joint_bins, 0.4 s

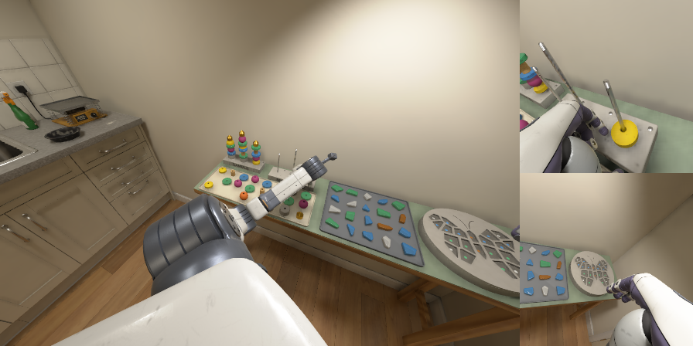R joints 117 15 -78 101 -98 101 -96, 478 31 423, 0 0 -100, 100 0 0, 96, tips 15 -12 123, 21 106 124, 4 106 125, -13 107 122, -28 104 102. L joints 18 32 3 95 -5 -93 87, 559 518 50, 33 -1 -94, -2 -100 0, 32, tips 15 -14 124, 15 -79 126, 6 -43 74, -10 -41 64, -22 -40 58. Torso joints 687. Base. Head 63 40. Camera 90 76 608, 35 68 -64, 89 -46 0

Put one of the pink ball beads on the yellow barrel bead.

128 128 128 128 128 128 128 255 128 128 128 128 128 128 128 128 128 128 128 128 128 128 128 100 119 123 187 117 92 141 85 128 128 128 128 128 128 128 128 128 128 129 129 129 128 129 128 128 128 128 128 128
